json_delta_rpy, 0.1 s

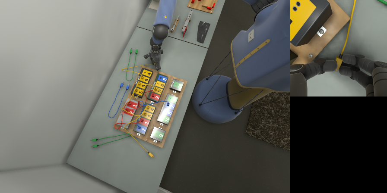R 713 -29 859, 1 1 -100, 30 -95 -1, 6, tips 0 -14 153, 15 17 160, -15 11 160. Base. Camera 724 614 2005, 5 -32 -95, -100 -1 -5

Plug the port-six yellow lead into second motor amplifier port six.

{"arm": {"position": {"x": -0.8, "y": -1.2, "z": 0.6}, "grip": 0.03}}
